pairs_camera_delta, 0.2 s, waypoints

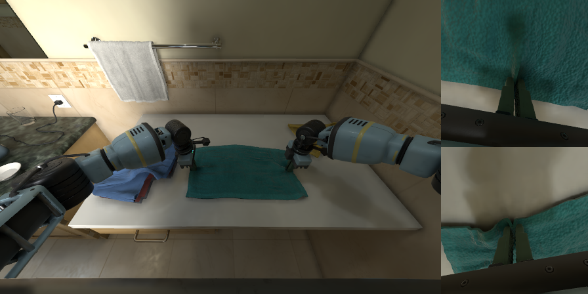R 305 94 651, -1 69 72, 1 72 -69, 6. L -118 91 653, 13 68 72, 1 73 -69, 4. Base. Head 0 46. Camera 1329, 0 -70 -72

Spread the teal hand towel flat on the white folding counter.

R: position x=+0 y=-14 z=-13 rotation rx=+0.5 ry=+0.7 rz=+0.0 grip=+1 | L: position x=-1 y=-13 z=-12 rotation rx=+0.5 ry=+0.3 rz=+0.4 grip=-4 | base forward=+0 left=+0 turn_left=+0.0
